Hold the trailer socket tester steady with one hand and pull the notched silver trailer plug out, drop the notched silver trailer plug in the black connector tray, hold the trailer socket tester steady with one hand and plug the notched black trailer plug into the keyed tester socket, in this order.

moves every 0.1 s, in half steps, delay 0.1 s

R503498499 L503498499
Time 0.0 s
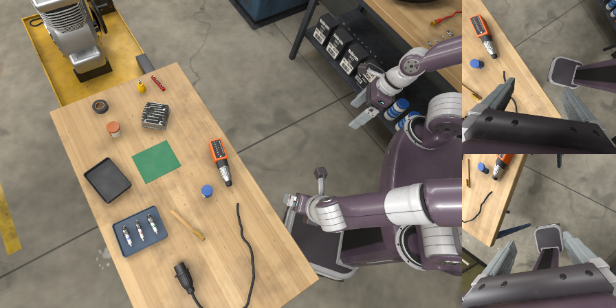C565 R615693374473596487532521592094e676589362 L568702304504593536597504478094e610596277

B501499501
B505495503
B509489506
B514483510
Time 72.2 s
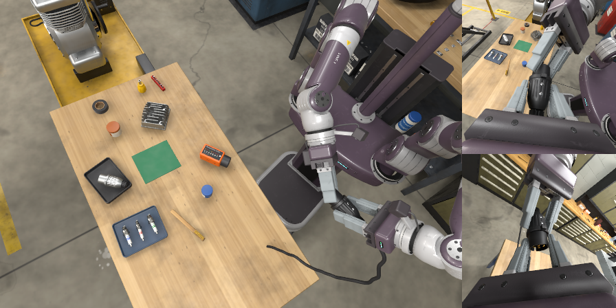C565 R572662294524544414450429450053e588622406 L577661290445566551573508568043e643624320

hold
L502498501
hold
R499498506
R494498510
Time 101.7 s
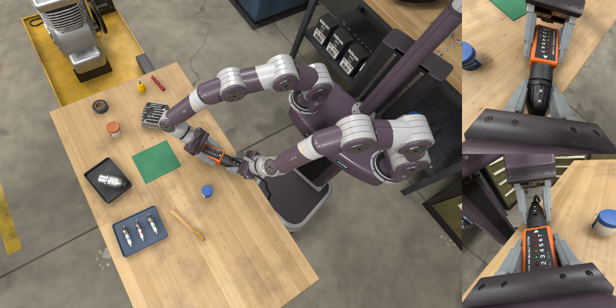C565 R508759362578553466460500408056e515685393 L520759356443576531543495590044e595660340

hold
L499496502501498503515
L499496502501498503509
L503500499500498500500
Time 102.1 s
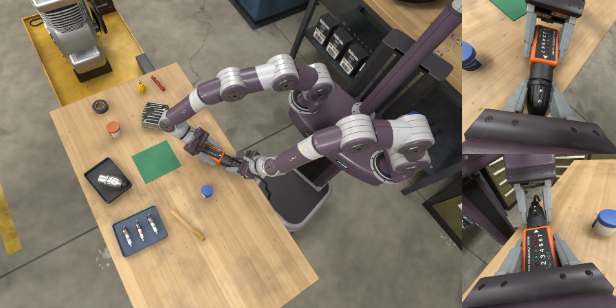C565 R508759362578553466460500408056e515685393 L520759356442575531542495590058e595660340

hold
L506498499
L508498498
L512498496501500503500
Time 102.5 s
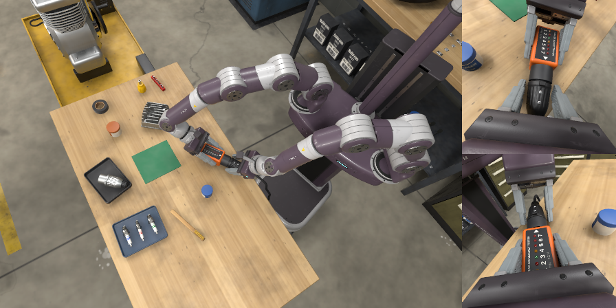C565 R508759362577553466460500409056e515685393 L520759356442575531542495591053e595660340

L519496493502498504500
L527494491504498505500
L536496487504498505500
L543496484503498507500
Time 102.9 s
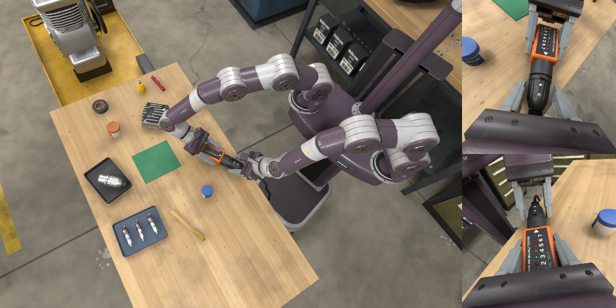C565 R508759362577553466460500409056e515685393 L523759354440574531541494591053e598660339

L540496485505498508500
L534496488504500505489
L523498493503500502500
L514498497
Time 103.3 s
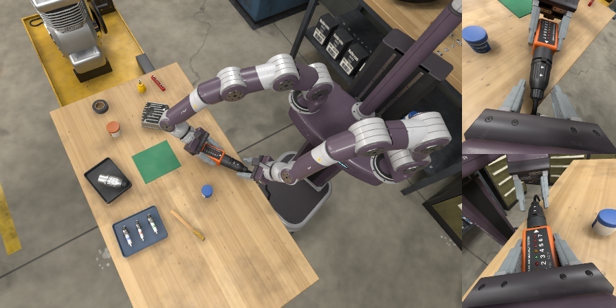C565 R508759362577553466460500409056e515685393 L531758351437570533540494591045e604659337

L508498498
hold
hold
L503498499499500502460
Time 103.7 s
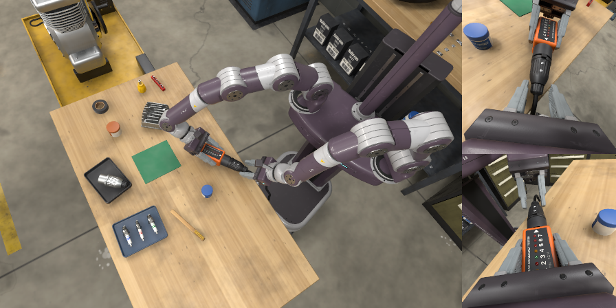C565 R508759362577553466459500409056e515685393 L532758351436570533540493591042e605659336

L503498499499500502460e477492495
L502498501502500501466
hold
hold
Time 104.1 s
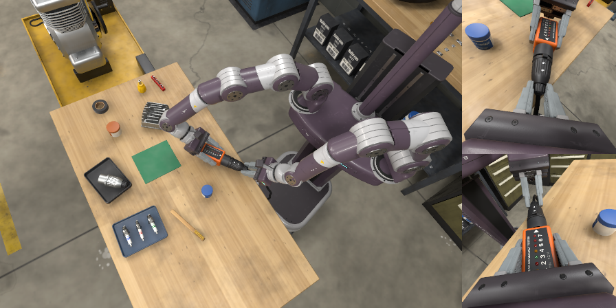C565 R508759362578553466460500408056e515685393 L533758350436569533540494592024e604658336

hold
hold
hold
hold
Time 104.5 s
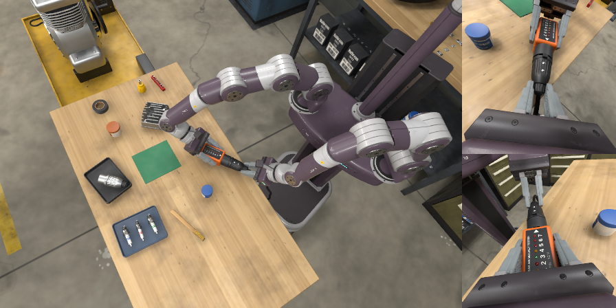C565 R508759362578553466460500408056e515685393 L533758350436569533540493592024e604658336

hold
hold
R507502497 L495500504
R509502496 L490500508
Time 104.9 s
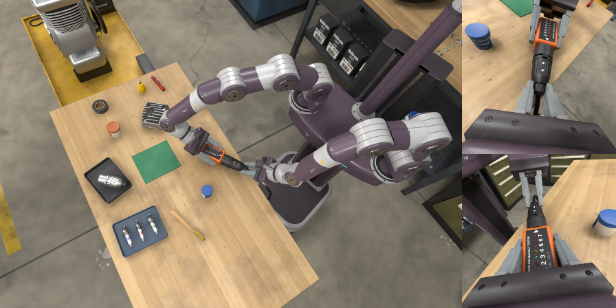C565 R508759362578553466460500408056e515685393 L533758350436569533540493592024e604658336

R510502495 L485498509
R513504494 L480498513500500500500
R513504491498504499500 L481496519501496503500
R514504490499506497500 L485496521501494503500
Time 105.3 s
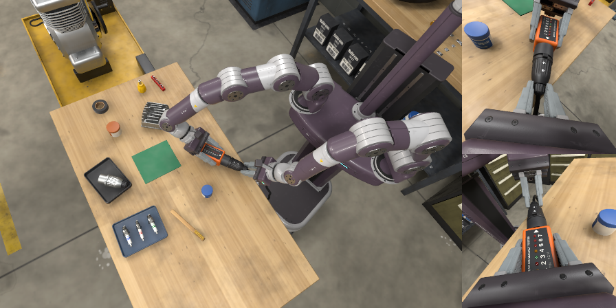C565 R508759362577554466460500408056e515685393 L532759351436570532538494592024e603658336

R515504491 L482496514502500504500
R516504493499502497500 L478496505502510504500
R517504496499498497500 L477494500502516504500
R518504497 L476494497502514504500
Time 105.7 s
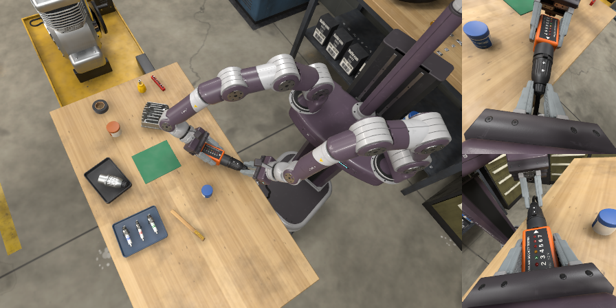C565 R508759362577554467460500408056e515685393 L532759351437571532540493592024e603658337

R518504495 L481494504501504506500
R517504492498500496500 L484494514501492506500
R515504491498504496500 L487494520501488506500
R515504488499508497500 L489494521501490503500
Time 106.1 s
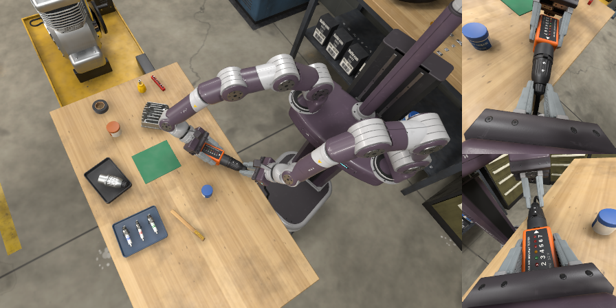C565 R508759362577554466460500408056e515685393 L532759351437570532539493592024e602658336

R515504491499504497500 L486494515502500504500
R516506493498502499500 L482496505502510504500
R517506496498498499500 L478496498502516504500
R518506497498496499500 L478494498501514506500
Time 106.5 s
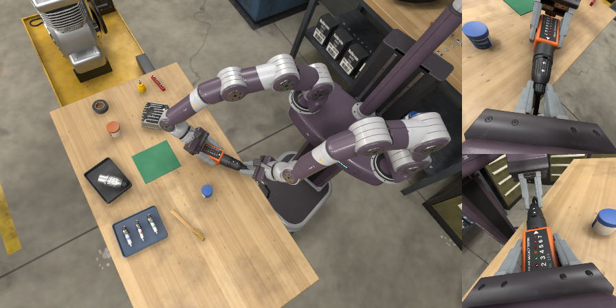C565 R508759362577554466460500408056e515685393 L531759351437571533540493592024e603658337

R518506495498498499500 L482494505501502506500
R516506493498502499500 L486494515500492504500
R514506490499504497500 L488494519500488504500
R515506488499506497500 L490494520501490506500
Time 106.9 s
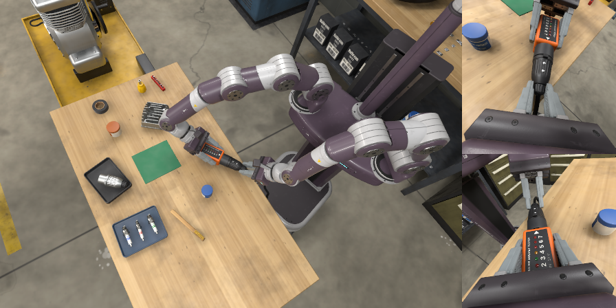C565 R508759362577554466460500408056e515684393 L531759351437571532539493592024e602658336

R514506490499504497500 L485496512502500504500
R516506493498502499500 L481496504502510504500
R517506496498500499500 L478496498502516504500
R517506499498496499500 L478494498502514504500
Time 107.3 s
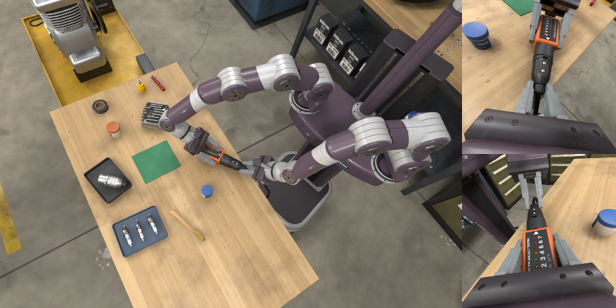C565 R508759362577554466460500408056e515685393 L531759351437571533539493592024e603658337

R517506496497498498500 L481494504501504506500
R514506492498500496500 L486496515500494504500
R514506490498504496500 L489496521500488504500
R512506489499506497500 L489496521501490506500
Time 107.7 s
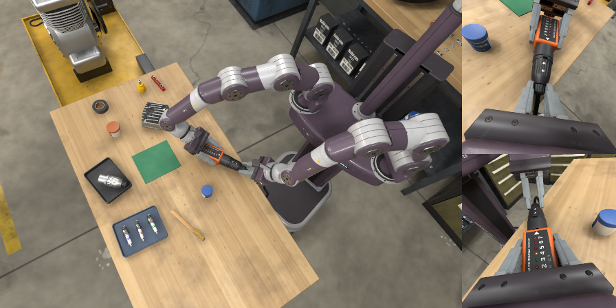C565 R508759362577554466460500408056e515684393 L531758351437571532539493592024e602658336

R514506490499504497500 L487496513502500504500
R515506495499502497500 L482496505502510504500
R517506496499500497500 L479496499502514504500
R515506498498496499500 L479496496501514503500
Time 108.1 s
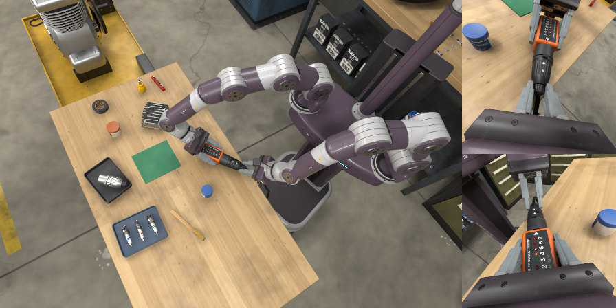C565 R508759362577554467460500408056e515685393 L531758351437570533539493592024e603658337

R517506496497498498500 L481496504500504504500
R514504492498500496500 L486498515501494506500
R514504490498504496500 L489496521501488506500
R514506490499506497500 L489496521501490503500
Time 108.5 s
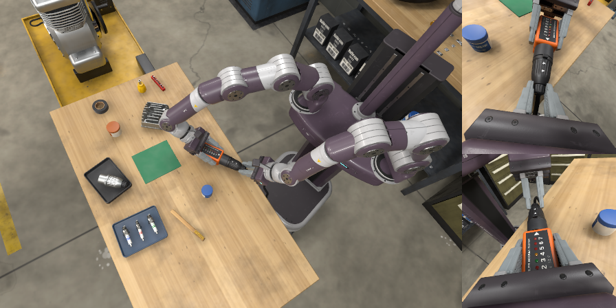C565 R508759362577554467460500408056e515685393 L531759351437570532539493592024e602659336

L487496513501500503500
R515506495499502497500 L482496505502510504500
R515506498498498496500 L479498499502516504500
R515506498497496498500 L480496497502514504500
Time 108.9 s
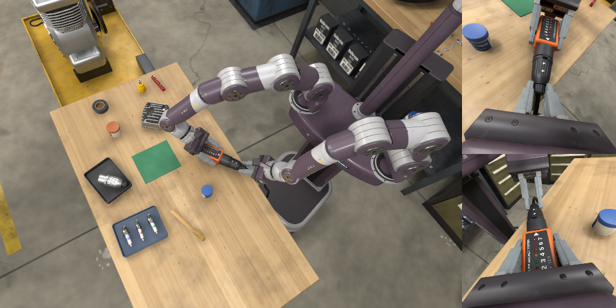C565 R508759362577554467460500408056e515685393 L531758351437571533539493592024e603658337

R517506496498498499500 L482496505501504506500
R514506492499500497500 L487498513500494504500
hold
R514504492498502496500 L486496510501498503500
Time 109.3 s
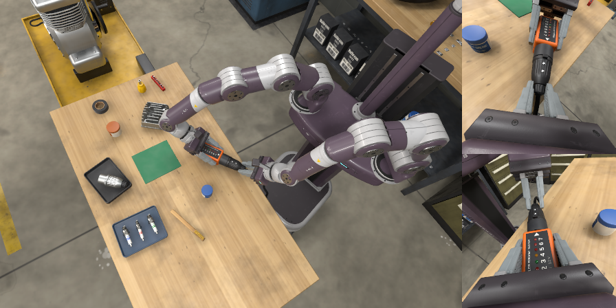C565 R508759362577554467460500408056e515684393 L530758351437570533540493591024e602659336

hold
hold
hold
hold
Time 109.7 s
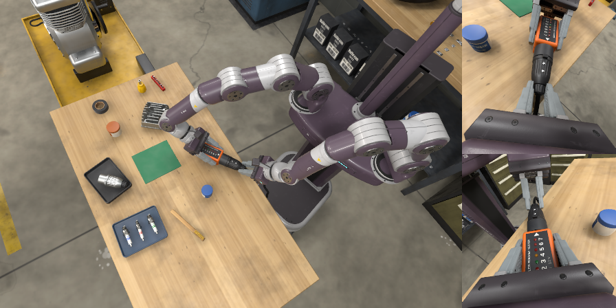C565 R508759362577554467460500408056e515685393 L530758351437571532540493592024e602659337

hold
hold
hold
hold
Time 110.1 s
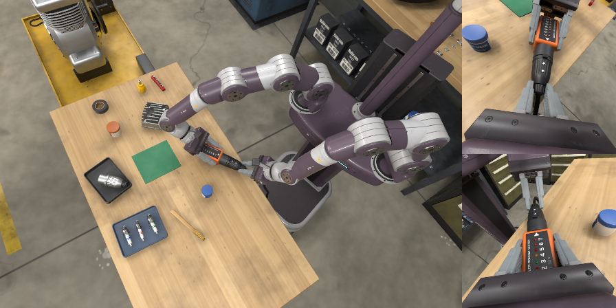C565 R508759362577554467460500408056e515685393 L530758351437571532539493592024e602659337

hold
hold
hold
hold
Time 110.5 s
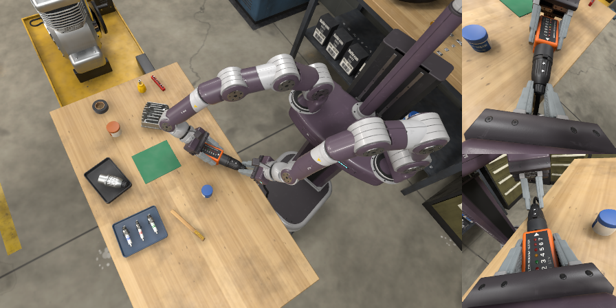C565 R508759362577554467460500408056e515685393 L530758351437571532539493592024e602659337

hold
hold
hold
hold
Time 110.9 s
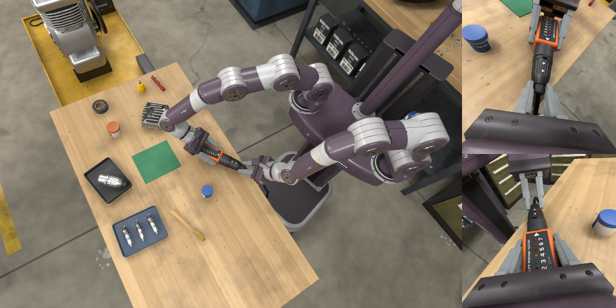C565 R508759362577554467460500408056e515685393 L530758351437571532539493592024e602659337

hold
hold
hold
hold
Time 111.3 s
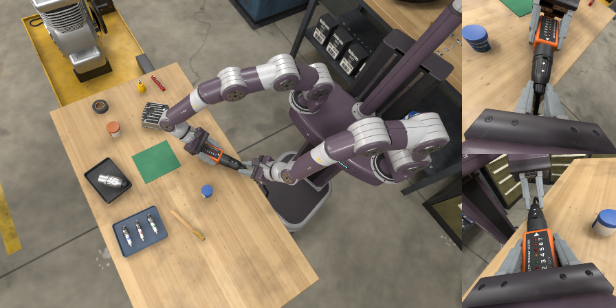C565 R508759362577554467460500408056e515685393 L530758351437571532539493592024e602659337

hold
hold
R515504491499506497500 L489498514502496504500
R514506490499508497500 L488498519502492504500
R514506492498506496500 L487496513501500503500
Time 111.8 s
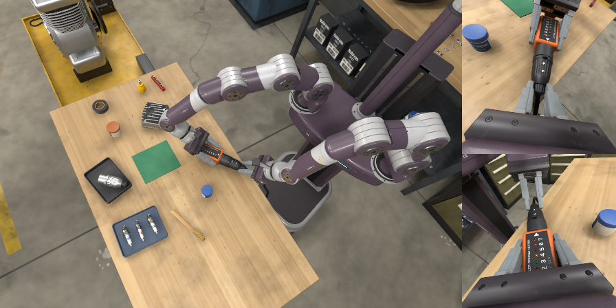C565 R508759362577555467460500408056e515684393 L530759352436570531537493593024e603659337

R515506495498502496500 L482496505501510503500
R517506496499498497500 L479498499502514504500
R517506499498496499500 L480498497502514504500
R517506496497498498500 L482496505500504504500
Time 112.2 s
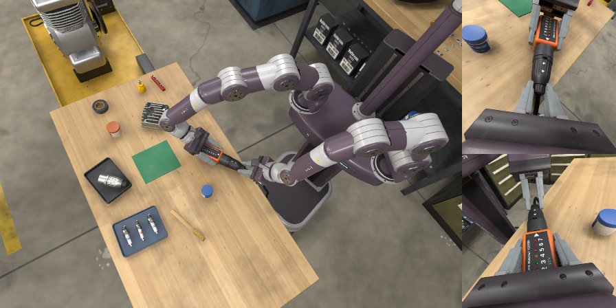C565 R508759362577554467460500408056e515684393 L530759351438570534542493591024e602659336

R514506492498500496500 L486496515500494504500
R513506491498502496500 L489496521501488503500
R512506489499506497500 L489496521502490504500
R513506491499506497500 L487498513502500504500
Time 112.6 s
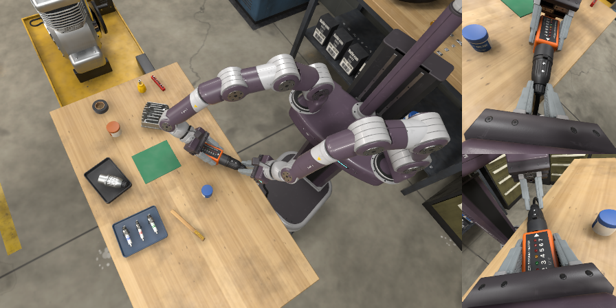C565 R508759362577554467461500408056e515685393 L530758352436571530537494593024e602659337

R515506495498504496500 L482498505502510504500
R515506495498502496500 L483498504
hold
hold
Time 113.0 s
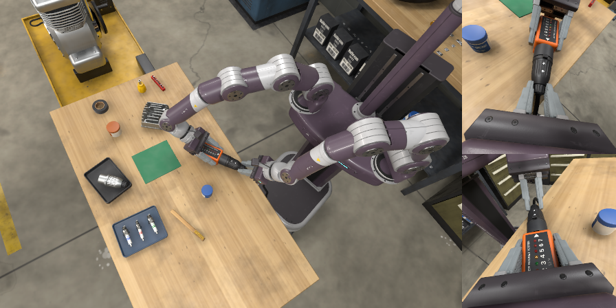C565 R508759362577554466460500409056e515685393 L530759352437570533539493592024e602659337

hold
hold
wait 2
L489496507
R513506494 L491496506
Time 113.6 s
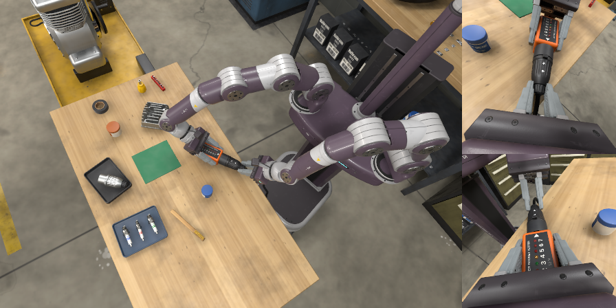C565 R508759362577554466460500408056e515685393 L530759352437570532539493592024e602659337

R512506496 L494496506
R509506496 L498498503501502503536
R507506497 L499498502
R503506499
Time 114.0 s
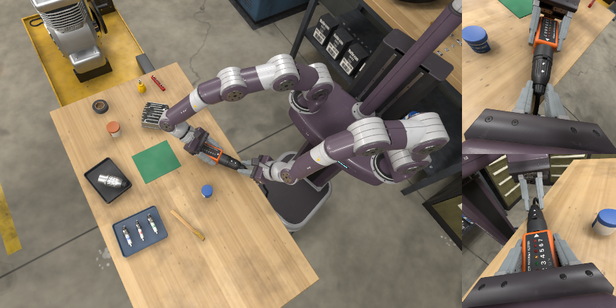C565 R508759362578553466460500408056e515685393 L529758352436570533539493592041e602659337

R502506501
R500506500
L500498500
R500504500 L499496502
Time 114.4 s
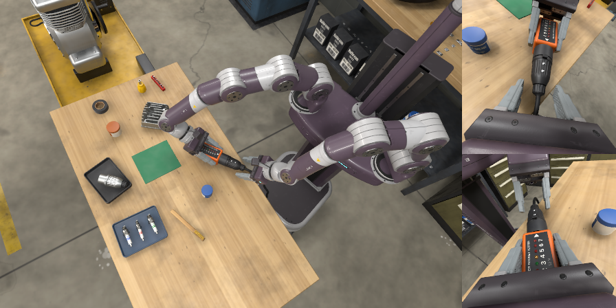C565 R508759362578552466460500408056e515686393 L530758352436570533540493591060e602659337

L500486500
L502472501
L502454501
R500504500500500504514 L502442501
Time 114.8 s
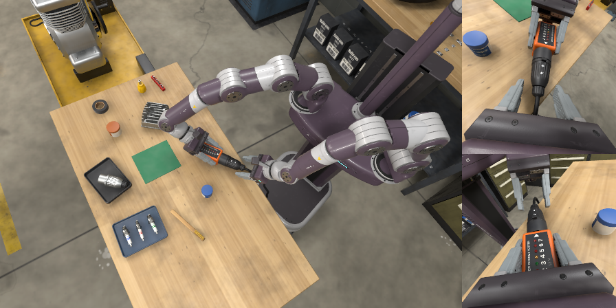C565 R508759362578552466460501408056e515686393 L529755352436569533540493591060e603657337

R500504500500500504508 L502438501
L503444499
L503460499
L503478499
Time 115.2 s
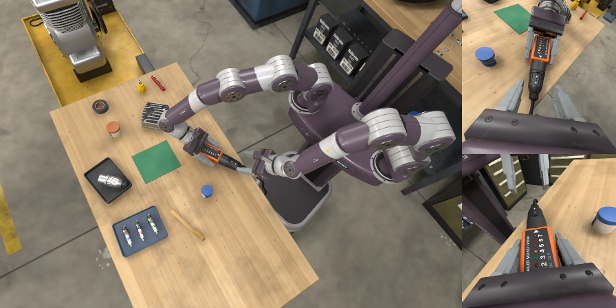C565 R507760362578553466460500408064e515686393 L529744352436569533540493591060e608648337

L503490502
L502496501
hold
hold
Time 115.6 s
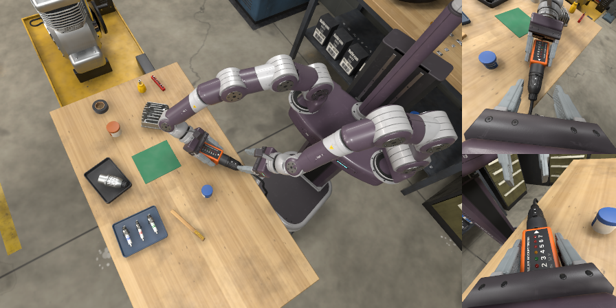C565 R507760362578553466460500408064e515686393 L529741352436570533540493591060e609646338

hold
hold
hold
hold
